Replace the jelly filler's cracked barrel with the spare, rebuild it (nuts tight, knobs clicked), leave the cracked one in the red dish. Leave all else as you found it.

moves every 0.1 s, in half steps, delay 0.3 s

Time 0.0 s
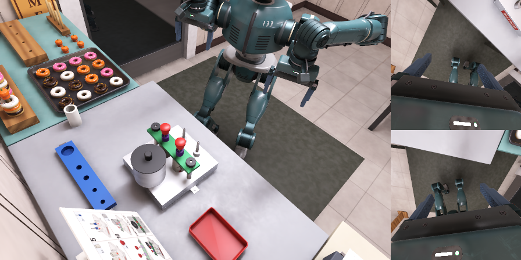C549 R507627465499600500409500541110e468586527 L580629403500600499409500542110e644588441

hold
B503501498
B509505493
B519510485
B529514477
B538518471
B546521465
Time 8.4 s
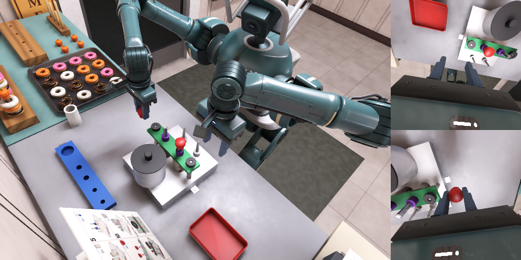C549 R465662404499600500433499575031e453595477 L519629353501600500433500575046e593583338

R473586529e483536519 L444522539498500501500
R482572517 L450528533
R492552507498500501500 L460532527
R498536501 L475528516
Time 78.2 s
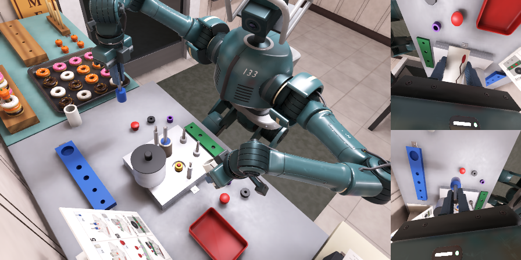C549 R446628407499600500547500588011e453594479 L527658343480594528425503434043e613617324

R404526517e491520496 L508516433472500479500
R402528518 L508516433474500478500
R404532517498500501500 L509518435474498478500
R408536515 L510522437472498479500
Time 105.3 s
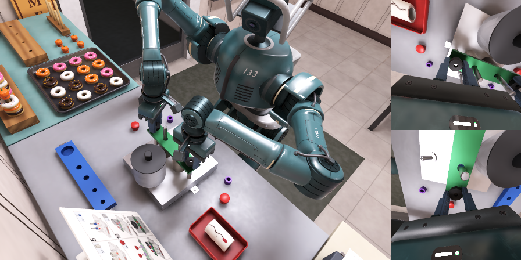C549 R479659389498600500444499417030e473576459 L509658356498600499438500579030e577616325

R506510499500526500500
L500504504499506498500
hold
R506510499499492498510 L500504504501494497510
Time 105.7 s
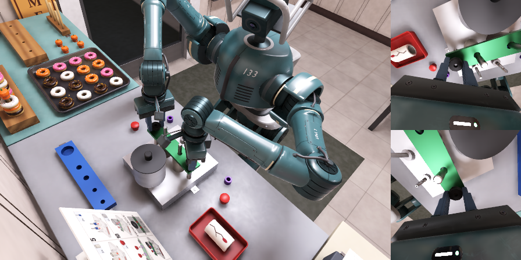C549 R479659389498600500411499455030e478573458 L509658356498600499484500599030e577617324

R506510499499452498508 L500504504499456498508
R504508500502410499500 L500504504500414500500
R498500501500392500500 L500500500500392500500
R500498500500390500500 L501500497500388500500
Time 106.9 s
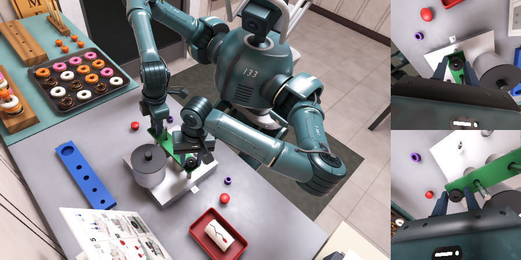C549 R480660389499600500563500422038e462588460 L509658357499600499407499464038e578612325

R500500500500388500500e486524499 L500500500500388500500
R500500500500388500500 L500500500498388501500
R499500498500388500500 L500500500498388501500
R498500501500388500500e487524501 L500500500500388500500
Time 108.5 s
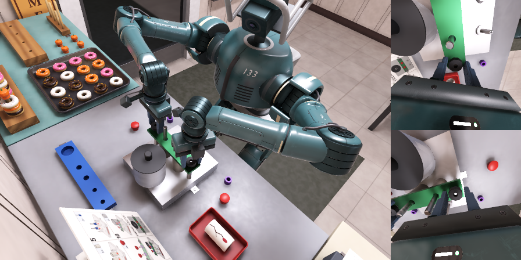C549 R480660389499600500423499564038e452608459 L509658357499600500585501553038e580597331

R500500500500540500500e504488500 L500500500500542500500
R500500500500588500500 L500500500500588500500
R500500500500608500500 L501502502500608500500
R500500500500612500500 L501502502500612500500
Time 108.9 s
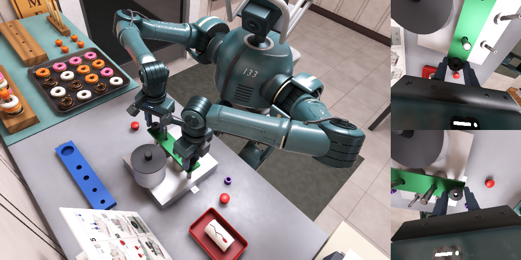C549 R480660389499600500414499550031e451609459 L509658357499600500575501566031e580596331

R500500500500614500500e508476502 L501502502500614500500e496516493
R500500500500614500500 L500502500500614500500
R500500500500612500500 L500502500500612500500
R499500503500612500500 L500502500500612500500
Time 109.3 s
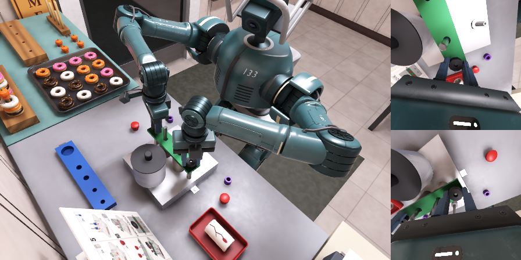C549 R480660389499600500478500598030e453605459 L509658357499600499600501491031e580600329

R499500503500612500500e509476504 L499502503500614500500
R499502503500612500500 L499502503500614500500
R501502502500614500500 L499504503500612500500e496512497
R502502503500614500500 L499504503500612500500
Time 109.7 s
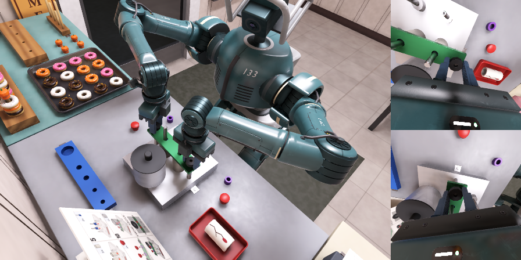C549 R480660389499600500557500582030e455600459 L509658357499600499560500420031e579605327

R502502503500612500500e515472503 L499504503499614498500
R502502503500612500500 L499504503499614498500
R502502503500612500500 L499504503502612499500
R505502504500612500500 L499504503502612499500e495516496
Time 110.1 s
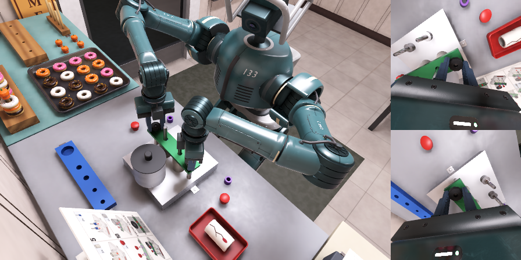C549 R480660389499600500599501512030e457595460 L509658357499600499481499402031e579608326

R505502504500612500500 L499504503500614500500
R505504504500612500500 L499504503502614499500
R506504503502612499500e528468496 L499504503502612499500e495512498
R506504503502612499500 L499504503502612499500
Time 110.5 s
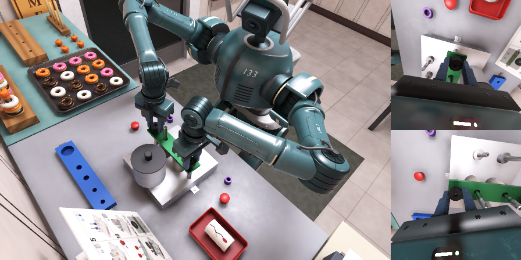C549 R479660389499600499576500435030e460589460 L509658356499600499415498448031e578611325

R506504503502612499500 L500504504502614499500
R506504503502612499500 L500504504502614499500
R507506501502612499500 L500504504501614497500e495510498
R507506501502612499500 L500506504501614497500
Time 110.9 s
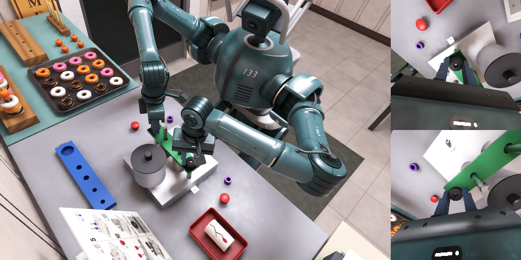C549 R479660389498600500502500400030e466583460 L509658356499600499404499528031e577614325

R507506501500612500500 L500506504501614497500
R506506499499604498500 L500506504501606497500
R506506499499566498500 L500506504501566497500
L500506504501524497500
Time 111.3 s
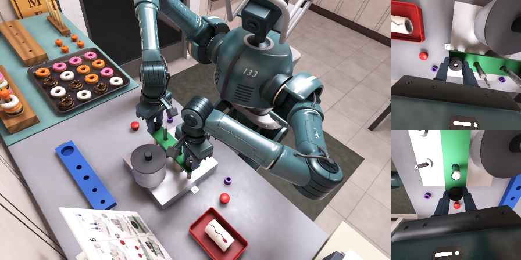C549 R479660389498600500427499431030e473576458 L509658356498600499457500590031e577617324

R506506499499504498500
hold
hold
R506506499499452498510 L499504503500454500510e501490502
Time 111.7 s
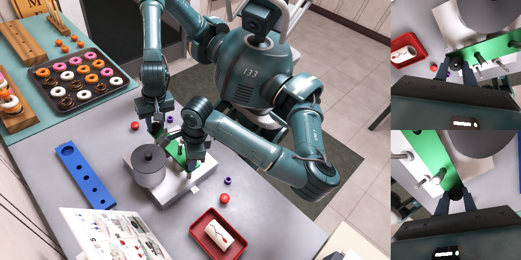C549 R479660389498600500410499456030e476574458 L509658356499600499485501599030e576618324

R506506499499404498508 L499504503500408500507
R506504499500386500500 L501502502500388500500
R500500500500386500500 L500500500500388500500
R500500500500388500500e470528503 L500500500500388500500e504482503
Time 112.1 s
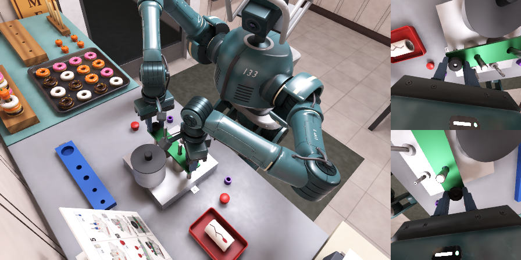C549 R480660389499600500430499429038e473577458 L509659357499600499454500589037e577617325

R500500500500388500500 L500500500500386500500
R500498500500388500500 L502498499500386500500
R500500500502388499500 L500500500500388500500
R497500499500388500500e478528501 L499500498500388500500e504484503
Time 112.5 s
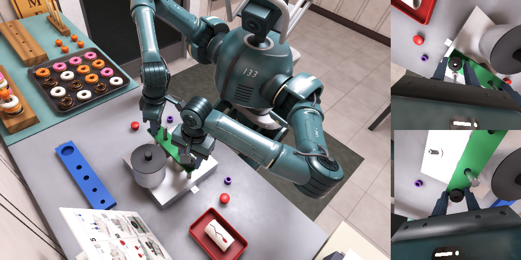C549 R480660389499600500506500400038e466583459 L509659357499600499403499526037e577614325

R500500500500388500500 L500500500498388501500
R501500502500388500500 L500498500498388501500
R500500500500388500500 L500500500500388500500
R499500498500388500500e486524499 L500500500500386500500e505482504
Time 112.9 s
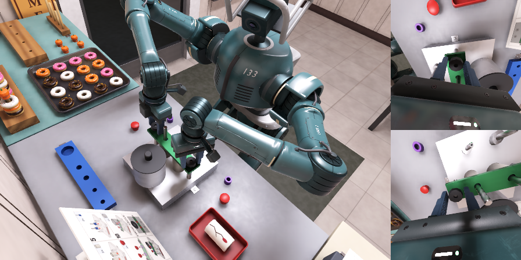C549 R480660389499600500578501437038e460589460 L509659357499600499416499446037e578611326

R500500500502388499500 L500500500500388500500
R500500500502388499500 L500500500500388500500
R500500500500388500500e488524500 L500500500500388500500
R500500500500388500500 L500500500498388501500
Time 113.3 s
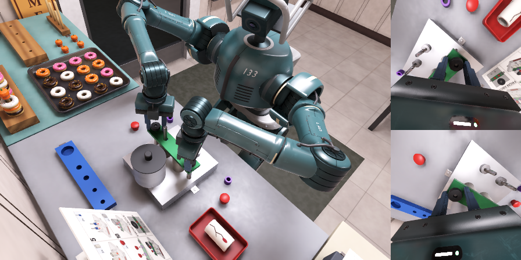C549 R480660389499600500599501515038e457595460 L509659357499600499484499401037e578608326

R501500502500388500500 L500500500498388501500e504478507
R498500501500388500500 L500500500500388500500
R498500501500386500500e493518499 L500498500500388500500
R500500500502386499500 L500500500500386500500
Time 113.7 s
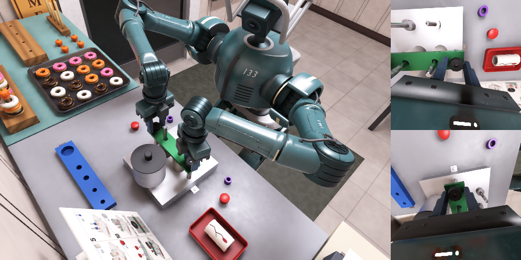C549 R480660389499600500555501583038e454601459 L509659357499600499562500422037e579604327

R500500500502388499500 L500500500500386500500
R499500498500388500500e494518497 L500500500500388500500e503476510
R500500500500388500500 L500500500500388500500
R500500500500388500500 L500498500500388500500
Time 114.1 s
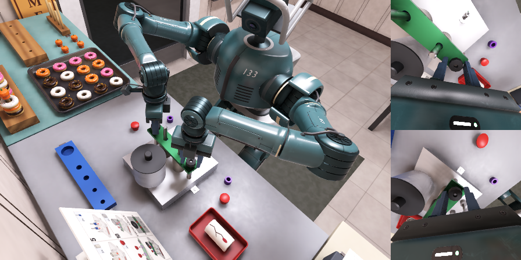C549 R480660389499600500475499597038e453605459 L509659357499600499600501494037e580601329

R500500500500396500500e496514497 L500498500500396500500
R500500500500432500500 L500500500500432500500
R500500500500480500483 L500500500500480500483
R500500500500542500500 L500500500500542500500
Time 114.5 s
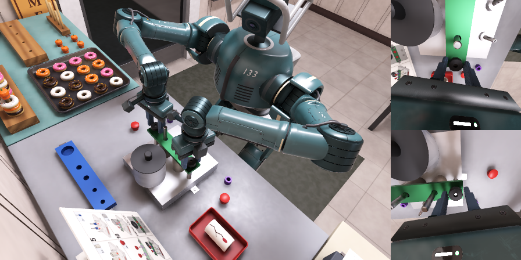C549 R480660389499600500413499549038e451609458 L509658357499600500573501568037e580596331

R500500500500588500500 L500500500500588500500
R500500500500608500500 L501502502500610500500
R500500500500612500500e506478503 L501502502500614500500e498516492
R500500500500614500500 L500502500500614500500
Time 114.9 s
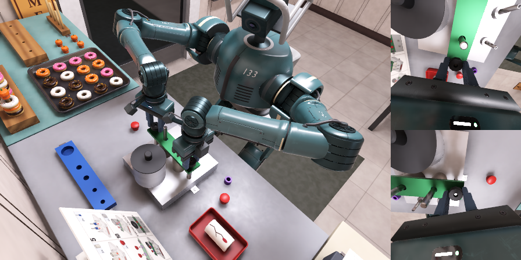C549 R480660389499600500425499566030e452608459 L509658357499600499586501551031e580598330

R500500500500614500500 L500502500500612500500
R500500500500614500500 L500502500500612500500
R501502502500612500500e509476504 L500502500500612500500
R501502502500612500500 L498502501500612500500
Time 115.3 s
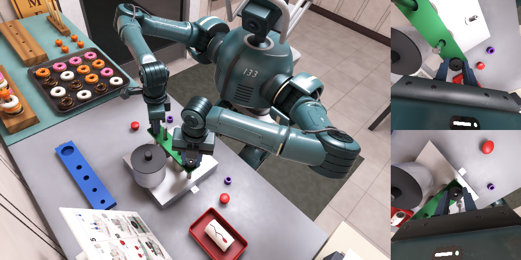C549 R480660389499600500499500600030e453604459 L509658357499600499596501471031e580602328

R501502502500612500500 L498502501500614500500e494514497
R501502502500612500500 L498502501500614500500
R502502503500612500500 L499502503500614500500
R502502503500614500500e514472504 L499504503500612500500
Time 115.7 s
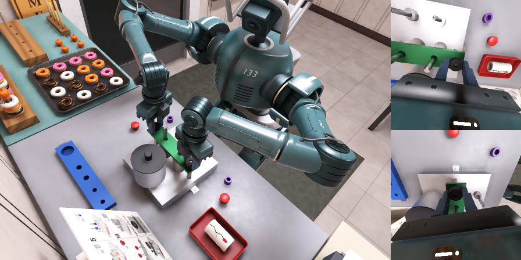C549 R480660389499600500573501568030e455599459 L509658357499600499542500409031e579606327

R502502503500614500500 L499504503499612498500
R502504503500612500500 L499504503499614498500e495510498
R504504503500612500500 L499504503500614500500
R504504503500612500500 L499504503502612499500
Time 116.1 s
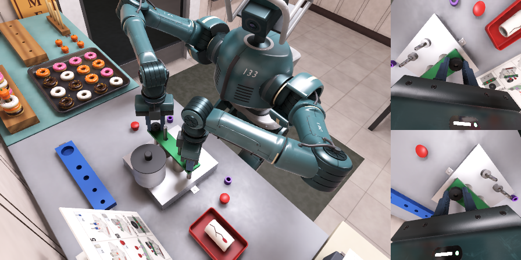C549 R479660389499600500600501491030e458594460 L509658357499600499462499408031e578609326

R505504504502612499500e522468499 L499504503502612499500
R505504504502612499500 L499504503502614499500
R506504503502612499500 L500504504502614499500e495510498
R505504502502612499500 L500504504502614499500
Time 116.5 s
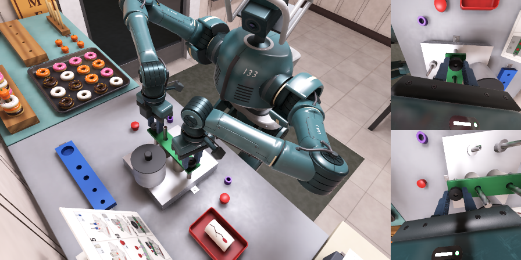C549 R479660389499600499560500420030e461588460 L509658356499600499406499466031e578612325

R505506502502612499500 L500504504501612497500
R507506501502612499500 L500504504501612497500
R507506501500612500500 L500504504501614497500e493512499
R507506501500612500500 L500504504501614497500
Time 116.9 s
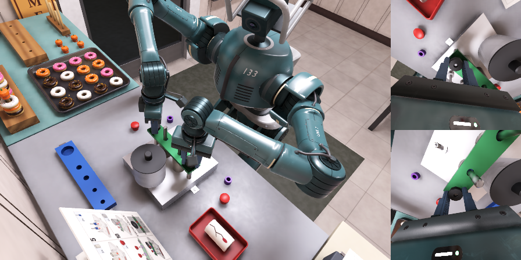C549 R479660389499600500481500402030e467582459 L509659356498600499412499547031e577615325

R506506499499604498500 L500506504501606497500
R506506499499566498500 L500504504501568497500
hold
hold
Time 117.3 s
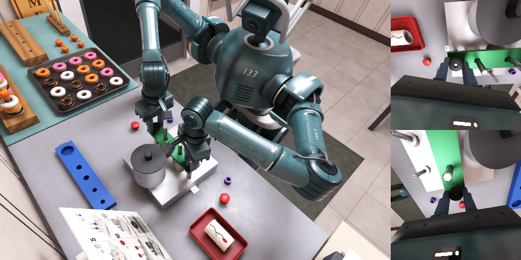C549 R479660389498600500416499446030e474576458 L509659356498600499474500597031e577618324

hold
R506506499499454498510 L500504504499454498510e501488502
R506506499499406498508 L500504504500408500507
R503504501500386500500 L499504503500388500500
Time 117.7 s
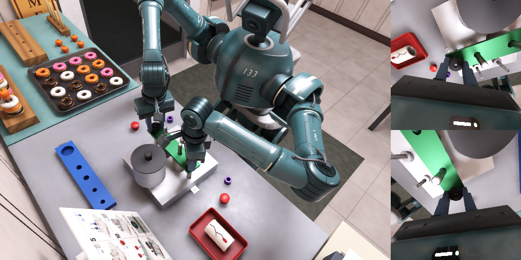C549 R479660389498600500410499455030e475575458 L509659356499600500485500599031e576618324

R500500500500386500500e470526503 L500500500500386500500
R500500500500388500500 L502500499500386500500
R499498498500388500500 L502500499500388500500
R500498500500388500500 L499500498500388500500e502484503
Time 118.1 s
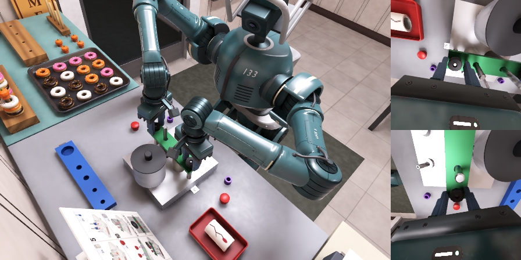C549 R480661389499600500465500406038e468581459 L509659357499600500422499563038e577616325

R500500500500388500500 L499500498500388500500
R500500500500388500500 L500498500500388500500
R500500500500388500500e480526502 L500500500500388500500
R498500501500388500500 L500500500498386501500
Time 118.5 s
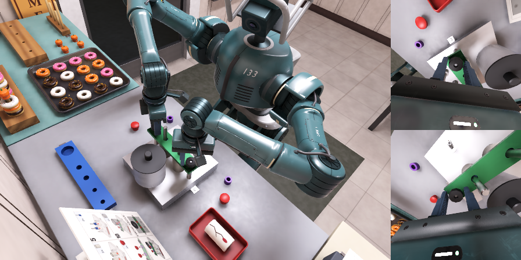C549 R480660389499600500546501411038e462587460 L509659357499600500401499484038e578613325

R500500500500388500500 L500500500500386500500e503480505
R500500500502388499500 L500500500500388500500
R500500500502388499500e487524498 L500498500500388500500
R500500500500388500500 L501500502500388500500
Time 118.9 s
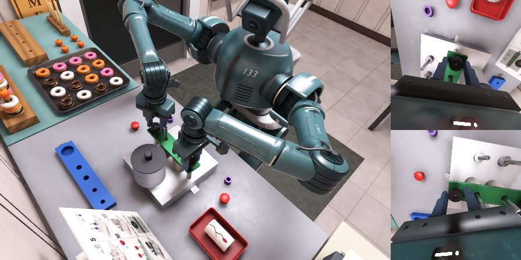C549 R480660389499600500597501474038e458593460 L509659357499600500446499416038e578610326

R500500500499388498500 L500500500500388500500
R498500501500388500500e490522499 L500500500500388500500
R497500499500388500500 L500498500498388501500
R500500500500388500500 L500500500499388498500e502478508
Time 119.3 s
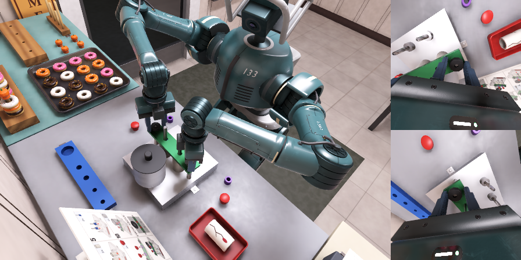C549 R480660389499600500584501554038e455599460 L509659357499600500525500403038e579607327

R500500500500388500500 L500500500500388500500
R500500500500388500500e494516497 L500500500500388500500
R500500500500388500500 L500500500500388500500
R500500500500388500500 L499500498500386500500
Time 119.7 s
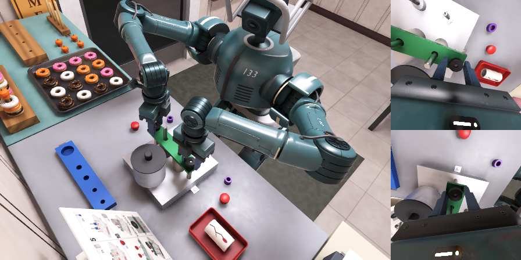C549 R480660389499600500517500599038e453604459 L509659357499600499588500453038e579603328

R500500500500388500500 L500500500500386500500
R500500500500388500500e498514497 L500498500500388500500e502476512
R500500500500394500500 L500498500499396498500
R500500500501432502500 L500498500500432500500
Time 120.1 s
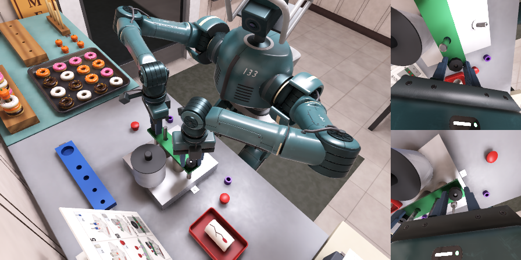C549 R480660389499600500439500579038e451608459 L509659357499600500594501535038e580599329

R500500500501482502483 L500500500500482500483
R502500499500540500500 L502502499500542500500
R500500500500588500500 L500502500500588500500
R500500500500610500500e505480502 L501502502500608500500
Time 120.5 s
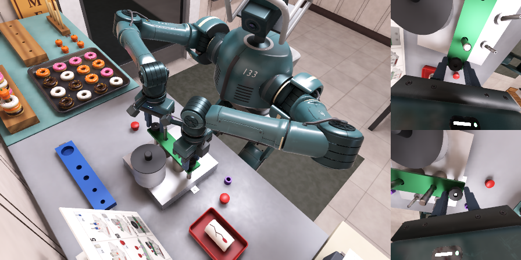C549 R480660389499600500409499540033e451610458 L509659357499600500566501575034e580596331

R500500500499612498500 L501502502500614500500
R500500500500612500500 L501502502500614500500
R500502500500612500500e506480503 L501502502500614500500e499516494
R500502500500614500500 L501502502502612499500
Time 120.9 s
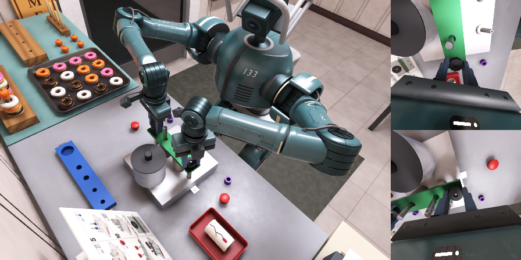C549 R480660389499600500458499591031e452606459 L509659357499600499599501512031e580600329

R501502502500614500500 L501502502502612499500
R501502502500612500500 L499502503502614499500
R501502502500612500500e509474504 L499502503500614500500e495516496
R501502502500612500500 L499504503500614500500
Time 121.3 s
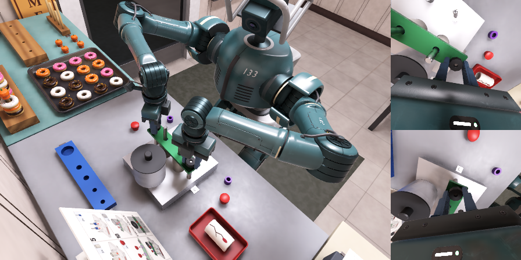C549 R480660389499600500540500592031e454602459 L509659357499600499576500435031e579604328

R501502502500612500500 L499504503500614500500
R502502503500612500500 L499504503499612498500
R502504503500612500500 L499504503499612498500e495512498
R502504503501612502500e519470501 L499504503502614499500
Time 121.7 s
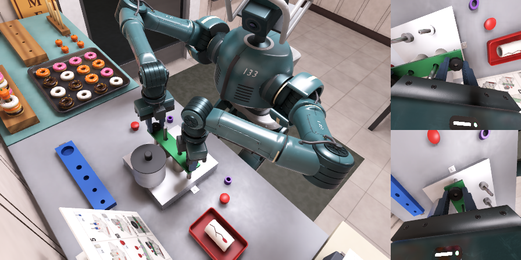C549 R480660389499600500594500533031e456597459 L509659357499600499502499400031e579608326

R504504503501612502500 L499504503502614499500
R504504503501612502500 L499504503502614499500
R504504503500612500500 L499504503502614499500
R504504503502612499500 L499504503502612499500e495510498
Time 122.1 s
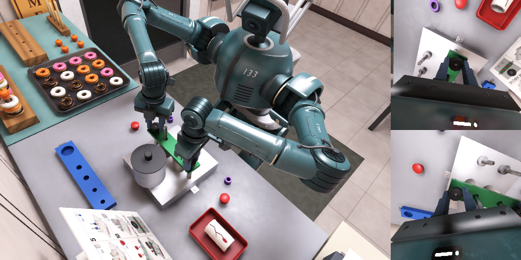C549 R479660389499600500588501452031e459592460 L509659356499600499427498431031e578611326

R505504502502612499500 L499504503501612497500
R505506502502614499500e529466495 L499504503501614497500
R505506502502614499500 L500504504501614497500
R505506502502612499500 L500504504501614497500
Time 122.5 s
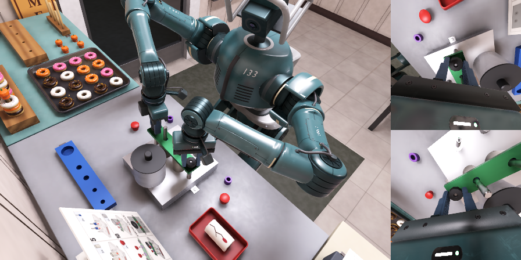C549 R479660389499600500523500403031e463586460 L509659356498600499400499507031e578614325

R507506501502612499500 L500506504501614497500e493512499
R507506501500612500500 L500506504501614497500
R506506499500604500500 L500506504501606497500
R506506499500566500500 L500506504501566497500
